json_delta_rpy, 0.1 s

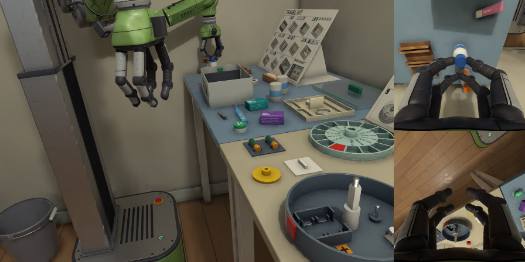R 225 -550 997, 0 0 -100, 54 84 0, 24, tips 18 -20 147, 18 20 147, -18 20 147, -18 -19 146. L 508 275 899, 0 1 -100, -100 0 0, 17, tips 19 18 146, 18 -14 146, -18 -4 147, -18 6 146. Base. Camera 247 -1069 1147, 10 91 -41, 98 -16 -11

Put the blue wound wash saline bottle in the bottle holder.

{"right": {"grip": 0.20}, "left": {"position": {"x": 0.7, "y": -4.2, "z": 20.1}, "rotation": {"roll": 0.0, "pitch": -0.1, "yaw": -0.3}, "grip": 0.02}}
